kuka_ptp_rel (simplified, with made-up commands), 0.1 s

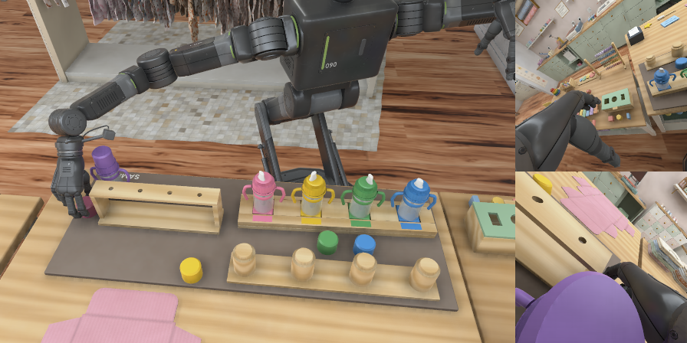R joints 136 114 -118 59 95 -60 -41, 237 -794 41, 0 0 -100, 96 -28 0, 43, tips 15 18 124, 24 75 125, 7 76 125, -10 40 66, -21 39 59. L joints 117 63 -63 126 92 -104 62, 373 243 352, 0 0 -100, -100 0 0, 96, tips 15 12 123, 21 -106 124, 4 -106 125, -13 -107 122, -28 -104 102. Torso joints 229. Base. Camera 1028 -556 855, -67 20 -71, 30 95 -1

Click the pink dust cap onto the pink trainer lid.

R: GRIP(24.3)
R: SET_thumb({thumb_x 0.5, thumb_y 6.7, thumb_z -3.0})
R: SET_index({index_x -0.5, index_y -4.0, index_z -1.1})
R: SET_middle({middle_x 0.0, middle_y -3.5, middle_z -1.6})
